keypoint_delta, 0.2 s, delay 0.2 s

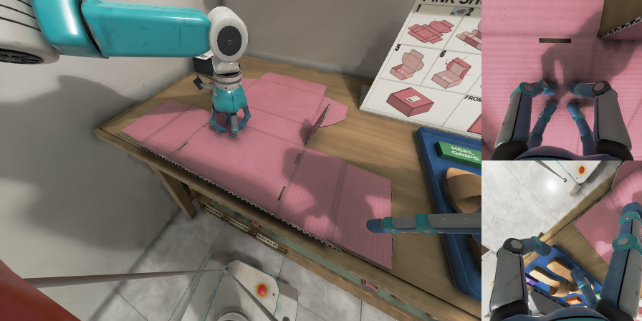R 250 193 18, 22 97 -10, 45 -1 89, 43, tips 0 -28 111, 96 0 109, 0 28 111, -96 0 108. L -27 296 356, 0 100 2, -28 -2 96, 31, tips 0 23 120, 21 0 120, 0 -21 119, -21 0 120. Base. Head 22 51. Camera 307, 0 78 63, 100 0 0

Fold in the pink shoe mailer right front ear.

R483534456495499493503501498t500500500i500500500m500501500r501500501 L500517499497501507503499481t500505503i508500503m500492503r492500503 B500500500 E499500
